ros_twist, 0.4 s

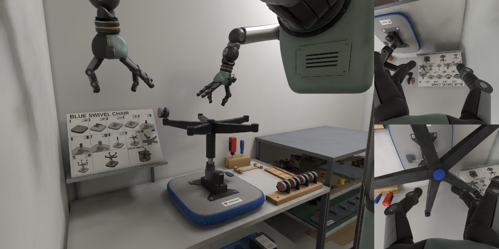R 505 -216 510, 22 14 -97, 39 89 22, 60, tips 0 -40 145, 23 103 129, 0 38 146, -23 102 129. L 537 324 580, 28 -23 -93, 60 80 -2, 86, tips 0 52 145, 23 -103 129, 0 -51 147, -23 -103 129. Base. Camera -3 666 568, 61 -77 -17, -78 -62 -2

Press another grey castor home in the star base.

right_twist: {linear: {x: -0.167, y: -0.190, z: -0.108}, angular: {x: 0.04, y: 0.03, z: 0.02}}
right_gripper: {position: 0.060}
right_thumb: {thumb_x: 0.000, thumb_y: 0.000, thumb_z: 0.000}
right_index: {index_x: 0.000, index_y: 0.000, index_z: 0.000}
right_middle: {middle_x: 0.000, middle_y: 0.000, middle_z: 0.000}
right_ring: {ring_x: 0.000, ring_y: 0.000, ring_z: 0.000}
left_twist: {linear: {x: 0.000, y: -0.001, z: 0.000}, angular: {x: 0.00, y: 0.00, z: 0.00}}
left_gripper: {position: 0.085}
left_thumb: {thumb_x: 0.000, thumb_y: 0.000, thumb_z: 0.000}
left_index: {index_x: 0.000, index_y: 0.000, index_z: 0.000}
left_middle: {middle_x: 0.000, middle_y: 0.000, middle_z: 0.000}
left_ring: {ring_x: 0.000, ring_y: 0.000, ring_z: 0.000}
cmd_vel: {linear: {x: 0.000, y: 0.000}, angular: {z: 0.000}}
